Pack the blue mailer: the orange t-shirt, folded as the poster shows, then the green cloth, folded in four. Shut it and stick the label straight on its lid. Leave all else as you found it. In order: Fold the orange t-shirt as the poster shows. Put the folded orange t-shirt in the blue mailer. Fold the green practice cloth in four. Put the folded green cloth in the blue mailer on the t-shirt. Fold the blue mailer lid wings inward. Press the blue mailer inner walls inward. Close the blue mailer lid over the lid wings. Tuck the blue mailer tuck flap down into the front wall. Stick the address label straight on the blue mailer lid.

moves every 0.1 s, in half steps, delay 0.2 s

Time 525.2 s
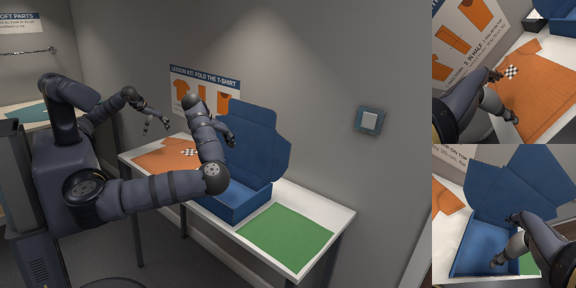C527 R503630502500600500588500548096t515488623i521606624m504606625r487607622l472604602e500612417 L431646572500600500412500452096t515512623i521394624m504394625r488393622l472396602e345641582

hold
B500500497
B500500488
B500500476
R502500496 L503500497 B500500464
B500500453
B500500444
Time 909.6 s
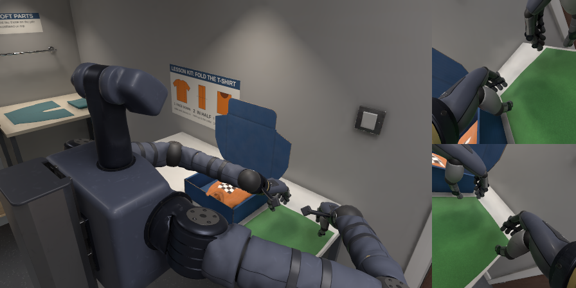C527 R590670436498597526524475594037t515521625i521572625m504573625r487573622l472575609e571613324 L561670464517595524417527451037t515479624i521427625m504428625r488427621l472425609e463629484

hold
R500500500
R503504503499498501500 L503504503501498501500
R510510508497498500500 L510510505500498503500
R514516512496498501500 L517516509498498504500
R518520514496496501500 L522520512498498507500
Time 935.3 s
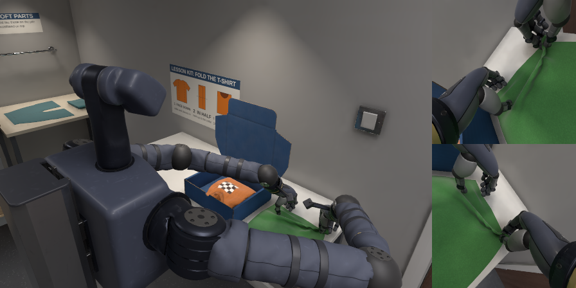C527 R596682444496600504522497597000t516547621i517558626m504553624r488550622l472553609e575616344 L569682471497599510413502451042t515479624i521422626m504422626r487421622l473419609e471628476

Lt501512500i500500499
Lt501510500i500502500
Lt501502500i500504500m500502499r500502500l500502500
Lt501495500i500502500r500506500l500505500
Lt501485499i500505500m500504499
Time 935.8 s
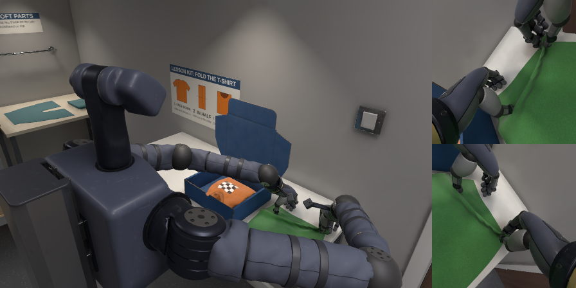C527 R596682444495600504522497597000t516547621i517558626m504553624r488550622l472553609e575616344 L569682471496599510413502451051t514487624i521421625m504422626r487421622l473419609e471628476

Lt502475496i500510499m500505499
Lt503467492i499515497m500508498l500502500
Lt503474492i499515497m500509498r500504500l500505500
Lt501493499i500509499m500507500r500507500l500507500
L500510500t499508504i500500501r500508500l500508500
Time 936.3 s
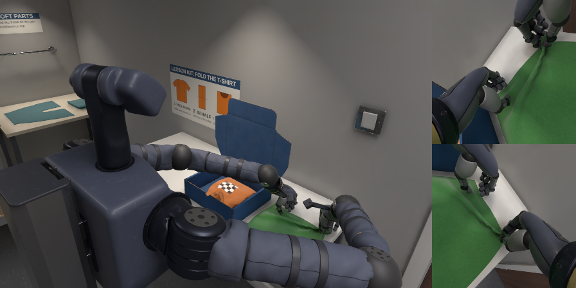C527 R596682444495600504522497597000t516547621i517558626m504553624r488550622l472553609e575616344 L569683471497599510413502451009t517456618i520434623m504431623r487427622l473425609e471629476

Lt498516507i501495503m500501502r500507500l500507500
L500512500i500496502r500505500l500505500
Lt499508502l500503500
Lm500502500r500503500l500503500
hold
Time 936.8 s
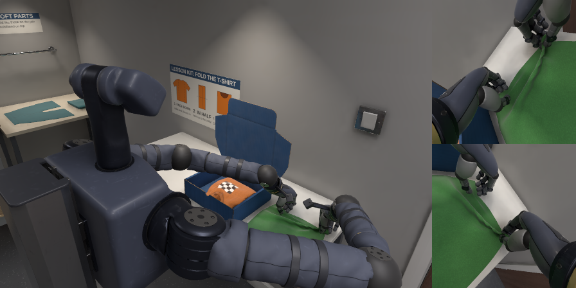C527 R596682444496600504522497597000t516547621i517558626m504553624r488550622l472553609e575616344 L569682471497599510413503451014t515465622i520437624m504435625r487438622l472436609e471629476

Lt500507502m500499500r500499500l500499500
L500512500t500509502i501494501m500496500r500494500l500493500
Lt500510502m500494500r500491500l500491500
Lt500511502i501494501
Lt500512502i500494501
Lt500506502i500496502r500502500l500502500
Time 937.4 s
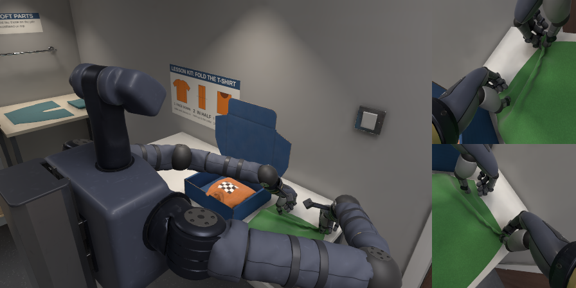C527 R596682444496600504522497597000t516547621i517558626m504553624r488550622l472553609e575616344 L569682471497599510413502451022t515469623i521433624m504431625r487431622l472429609e471628476

L499512501t500499501i500499501m500501500r500505500l500505500
Lt501492499i500504500m500503500
Lt502486496i500507498m500504499
Lt502485495i500509498m500505499r500502500l500502500
Lt501491497
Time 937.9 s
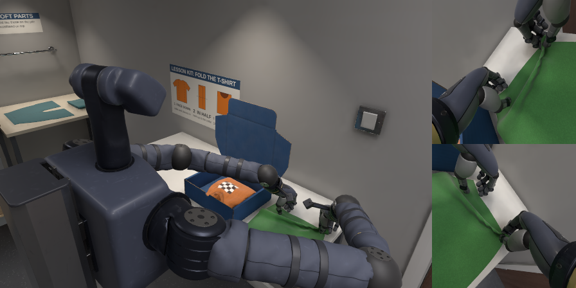C527 R596682444496600504522497597000t516547621i517558626m504553624r488550622l472553609e575616344 L569682471497599510413503451017t516464622i521432625m504433625r487435622l472433609e471628476

L500510500t500493498i500506499m500503500r500502500l500502500
L500510500t501489496i500508498m500504499r500502500
Lt501486494i499510497m500506498r500502500l500502500
L500510500t502487494i499510497m501506498r500503500l500503500
L500512500t501490495r500503500
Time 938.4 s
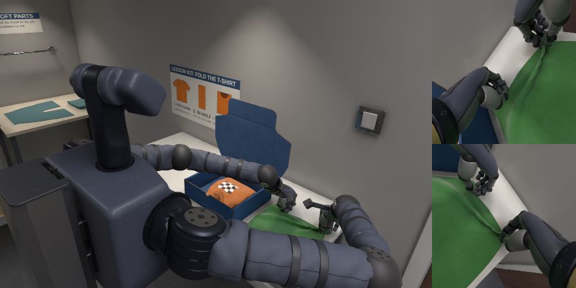C527 R596682444495600504522497597000t516547621i517558626m504553624r488550622l472553609e575616344 L569682471497599510413503451000t517450618i521441623m504439623r487438622l472435609e471629476

Lt501494498i500508498m500502500l501503500
Lt502493497i500509498r500502500
Lt502492496i500510497m500502500r500502500l500502500
Lt502488494i500512496m500503499r500502500l500502500
L500512500t503485492i499513495m500504499r500502500
Li499514495
L499510499t503485492m500504499r500501500l500501500
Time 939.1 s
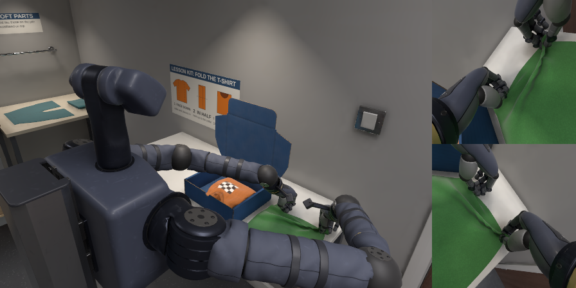C527 R596682444496600504522497597000t516547621i517558626m504553624r488550622l472553609e575616344 L569682471497599510413503451000t516447618i521442624m504444622r487443622l473441609e471629476

Li499515495r500501500l500501500
Lt503485492r500502500l500502500
Li499516494m501504499
hold
R501502501500500500500 L501502501500500500500t500512506i501501501m500499502r500505500l500504500
Lt500510506i501502501m500501502r500506500l500505500
Li501503501r500506500l500505500
L500504500t500503503i500505500m500504501r500505499l500505500
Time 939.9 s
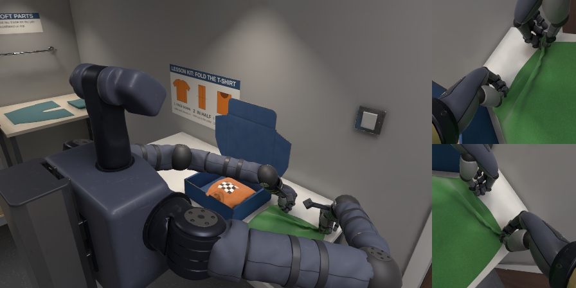C527 R596682444496600504522497597000t516547621i517558626m504553624r488550622l472553609e575616343 L569682470498599510413503451000t515450620i520441625m504445624r487447622l472445609e471629477

Lt500498501i500506500m500504500
Lt500499501i500504500m499500500r500497500l500501500
R500500500 L499500499t500506499i500499499m500496499r500493500l501492500
R500496500 L499494496503500500500t500502499i500501499m500499500r500495500l500494500
R500492500500498500500 L499488496t500507499i500495499m500495500r500492500l500492500
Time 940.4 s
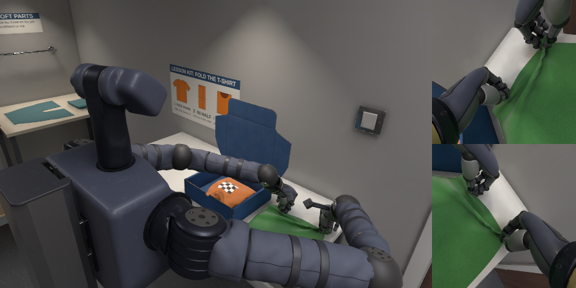C527 R596682444496600504522497597000t516547621i517558626m504553624r488550622l472553609e575616344 L569682471498599510413503451000t515457625i521445626m504448625r487451621l472450609e471628477

R499488499 L497484494503502500500t500502500i500499500m500499500r500497500l500497500
R499486499501498499500 L497486494503502500500t500508500i500494500m500493500r500492500l500494500
R499486499503498500500 L496488496501500499500t500502500i500499500m500498500r500498500l500497500
R499486499503498500500 L496490496501500499500t500507500i500493500m500493500r500493500l500493500
R497486497503498500500 L496490496501502499500t500502500i500499500m500499500r500498500l500498500
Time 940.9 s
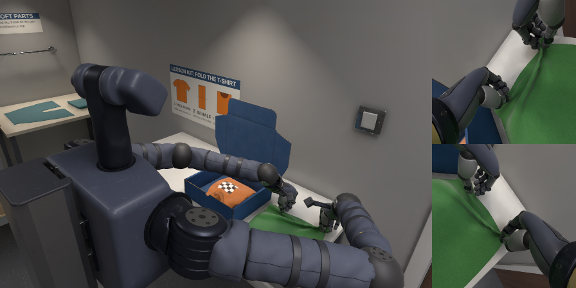C527 R596679444496600504521497598000t516547621i517558626m504553624r488550622l472553609e575615342 L569679469498599513413504452008t515464624i521442625m504442625r487441621l472440609e471627477

R497484497503498500500 L496492496t500507500i500493500m500493500r500493500l500493500
R496484498504498499500 L496492496500500497500t500502500i500499500m500499500r500499500l500499500
R496486498504498499500 L496492496t500508500i500493500m500493500r500493500l500493500
R497486497503498500500 L496494496501502499500t500502500i500499500m500499500r500499500l500499500
R497486497503498500500 L496496496501502499500t500508500i500492500m500492500r500492500l500492500
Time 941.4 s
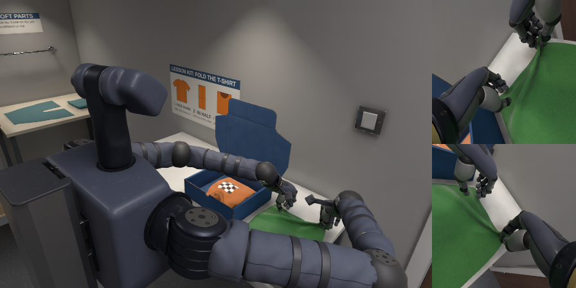C527 R596675443496600508519493598000t516547621i517558626m504553624r488550622l472553609e575614340 L568676468500599514412507452020t515470624i521436625m504436625r487436621l472433610e470627479

R496488498504498499500 L494498497t500501500i500499500m500499500r500499500l500499500
R496490498 L496498498t500507500i500492500m500492500r500492500l501492500
R496492498503498500500 L497498497t500501500i500499500m500499500r500499500l501499499
L497498497499502501500t500507500i500493500m500493500r500493500l500493499
L496498498t500501500i500499500m500499500r500499500l500499500
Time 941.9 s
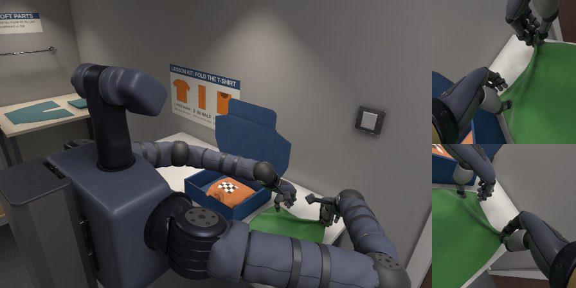C527 R595672443497599510517490598000t516547621i517558626m504553624r488550622l472553609e574613338 L567675467501599514412507453034t515478624i521428625m504428625r487428622l472426610e469627480

R500500500 L497500500499500501500t500508500i500493500m500493500r500493500l500493500
L497500500499500501500t500501500i500499500m500499500r500499500l500499500
L496500498497502503500t500508500i500493500m500493500r500493500l500493500
L496498498t501501500i500499500m500499500r500499500l500499500
L497498500499500501500t501507500i500493500m500493500r500493500l500493500
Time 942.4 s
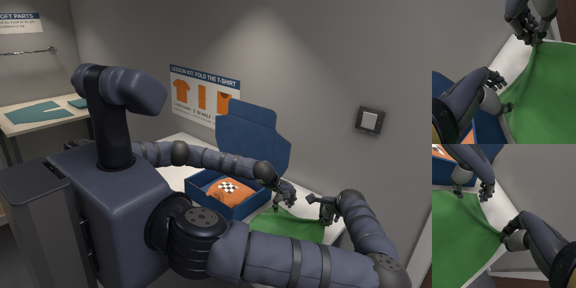C527 R595672443496599511517490598000t516547621i517558626m504553624r488550622l472553609e574613337 L566675467500599513411506454046t514483624i521423625m504423625r487422622l472421609e469626480

L497500500499500501500t500501500i500499500m500499500r500499500l500498500
L497500500t500507500i500493500m500493500r500493500l500493500
L497500500499502501500
Lt500505500
hold
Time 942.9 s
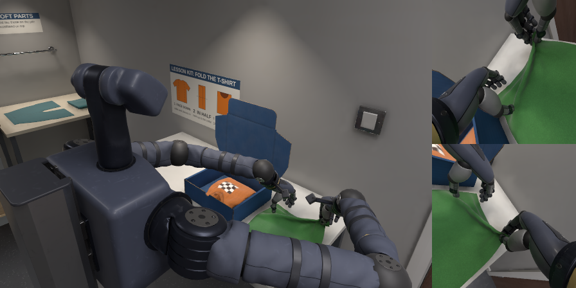C527 R595672443496599511517490598000t516547621i517558626m504553624r488550622l472553609e574613337 L565675467498599511411504454060t515490625i521416626m504416625r487415622l472412609e468626481

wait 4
L499498499
L497498497
hold
hold
hold
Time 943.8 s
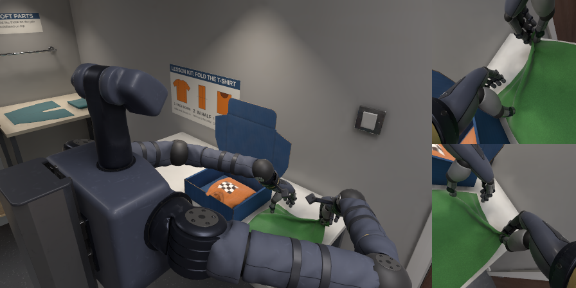C527 R595672443496599511517490598000t516547621i517558626m504553624r488550622l472553609e574613337 L565674466498599511411503455066t515493625i521413626m504413625r487413622l472410609e468626481

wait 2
L500500500497496500500t500502500i500498500m500498500r500498500l500499500e503492500
L501500501497494500500t500504500i500496500m500496500r500496500l500497499e506484500
L503502500497494500500t500503500
L503504500497494500500t500504500i500496500m500496500r500496500l500496499
L501506501497492500500t500503500
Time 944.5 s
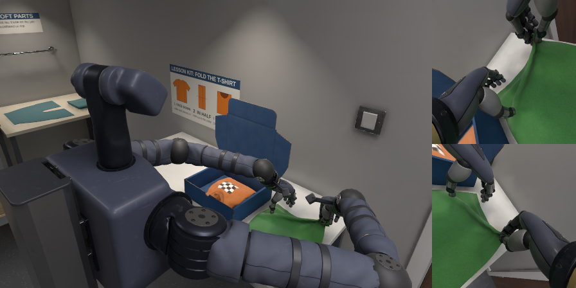C527 R595672443496599511517490598000t516547621i517558626m504553624r488550622l472553609e574613337 L565675466498600509412502452072t515496625i521410626m504410625r487409622l472408608e469624481

L503506503496490498500t500503500i500497500m500497500r500497500l500497499
L503510503496490498500
L503512503497490500500
L503514503499490499500t500501500
L503516503499492499500
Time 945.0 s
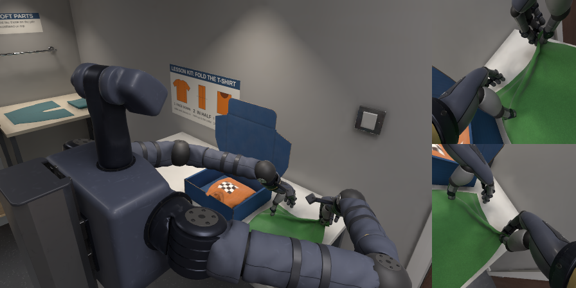C527 R595672443496599511517490598000t516547621i517558626m504553624r488550622l472553609e574613337 L566677467497600505417501444079t515500625i521406626m504406625r487406622l472405607e470626479

L500514503499494501500
L501510501500494500500
L501506501
hold
hold
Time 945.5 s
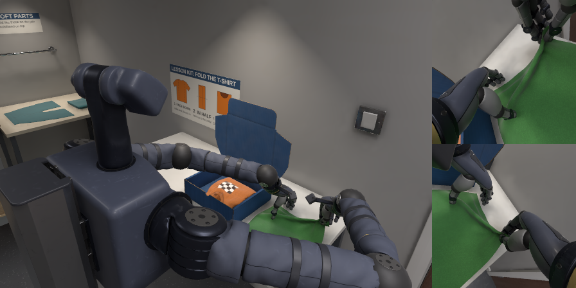C527 R595672443496599511517490598000t516547621i517558626m504553624r488550622l472553609e574613337 L566680467498600505421501439080t515501625i521406626m504406625r487406622l472405607e471628477

L499502501
L499506499
L499510499
L500514500
L500514500
L499512499
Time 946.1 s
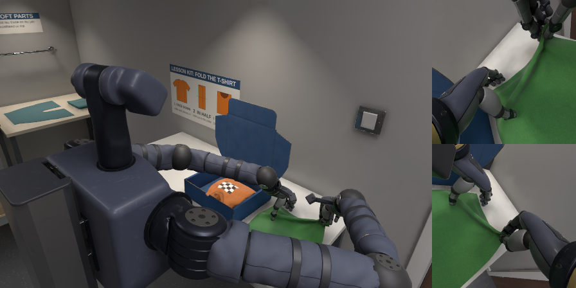C527 R595672443496599511517490598000t516547621i517558626m504553624r488550622l472553609e574613337 L566682467498600505421501439080t515501624i521406626m504406625r487406622l472405607e471629477

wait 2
L499510501t501499500m501500500
hold
Lt501497500i500502500m501502500r501502500l500502501
Lt501491501i500504500m500503500r501506500l500505502
L500508500t501483501i500508501m500505500
Lt501478501i500510501m500506500l501504501
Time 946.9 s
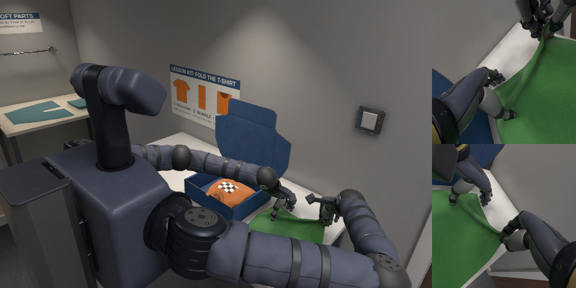C527 R595671443496599511517490598000t516547621i517558626m504553624r488550622l472553609e574613337 L566682467498600505421501439080t515501624i521407625m504407625r488408622l472407608e471629476

L499510501t501478500i500511501m500506500r500503500
L499512501500500500500t501484499i500507500r500503500l500503500
L500512503t501491499m500504500r500505500l500504500
L500510503i500505499m500505500r500508500l500508500
Lt501499500i500505499m500505500r500508500l499505500
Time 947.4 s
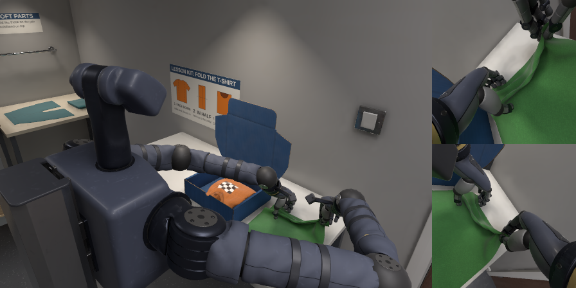C527 R594671442496599511517490598000t516547621i517558626m504553624r488550622l472553609e574613337 L566682467498600504421501439052t514482624i521416626m504414625r488414622l473413609e471629477

Lt501501500i500503499m500503500r500504500l500503500
Lt500505500i500499500m499500500r500498500l500498500
Lt500508500i500497500m500498500r500495500l500496500
L500508500t500506500i500499500m500501500r500498500l500499500
Lt500506500m500501500
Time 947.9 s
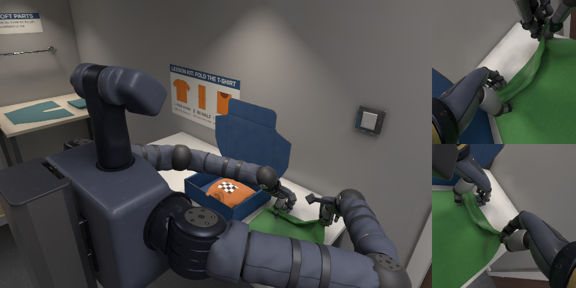C527 R595671443496599511517490598000t516547621i517558626m504553624r488550622l472553609e574613337 L566682467498600504421501439049t515483624i521420625m504418625r488419622l472416609e471629477

Lt500501500i500502500m500503500r500503500l500503500
Lt501496500m500501500r500506500l500506500
L497508500501500499500t501489500i500506500m500501500
Lt502479497i500511499m500504499
Lt503469492i500516497m500508498r500503500l500502500
Lt503469491i500516497m500510498r500504500l500504500
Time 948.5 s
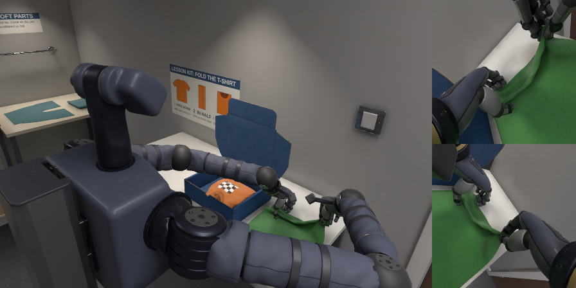C527 R595671443496599511517490598000t516547621i517558626m504553624r488550622l472553609e574613337 L566682467498600505421502439046t514483624i521423625m504420625r488423622l472422609e471629477

Lt501484495m500508499r500506500l500506500
L499506499t500499501i500504500m500505500r500507500l500507500
Lt499506504m500503501r500507500l500506500
Lt499510504i500499501m500501501r500503500l500503500
L497508500500500500500t499514505i500496502m500501501
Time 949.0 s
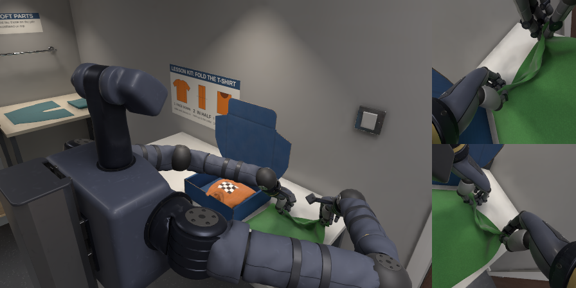C527 R595671443496599511517490598000t516547621i517558626m504553624r488550622l472553609e574613337 L566683467499600505421502439004t517454618i521438623m504432623r488431622l472429609e470629477

Lt499516504i500494502m500500501r500499500l500499500
Lt499510503i500496502m500501501r500501500l500501500
L499510501501500501500t499504502m500499501r500504500l500504500
Lt500495500i500501500m500501500
L499510501500500500500t501484495i500507498m500504498
